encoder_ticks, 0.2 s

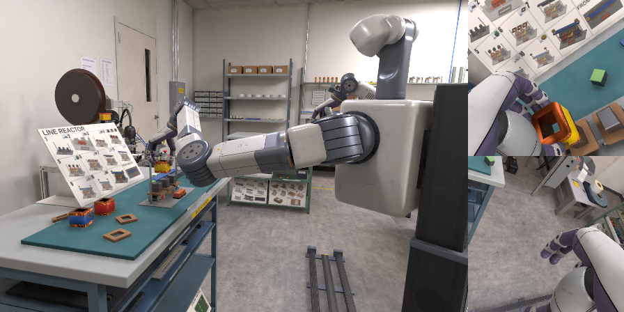R joints 100 81 -68 118 84 -88 37, 468 -368 1125, 0 -1 -100, 100 0 0, 66, tips 15 6 125, 24 87 126, 6 87 126, -9 40 66, -21 39 60. L joints 72 30 -46 73 28 -99 58, 715 302 1006, 0 -1 -100, -79 -62 0, 45, tips 15 -16 124, 21 -75 126, 4 -76 125, -13 -69 121, -28 -71 109. Torso joints 649. Base. Camera -257 814 1223, 73 -66 -18, -66 -75 2
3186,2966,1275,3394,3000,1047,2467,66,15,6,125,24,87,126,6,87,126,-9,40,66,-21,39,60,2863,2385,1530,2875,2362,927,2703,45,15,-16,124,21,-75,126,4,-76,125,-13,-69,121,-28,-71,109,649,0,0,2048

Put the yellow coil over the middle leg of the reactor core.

3185,2968,1274,3395,2999,1049,2466,66,15,6,125,24,88,126,6,87,126,-10,40,65,-21,39,59,2840,2396,1520,2902,2373,942,2706,30,16,-37,120,21,-63,123,4,-68,123,-12,-68,122,-28,-71,109,650,0,0,2048
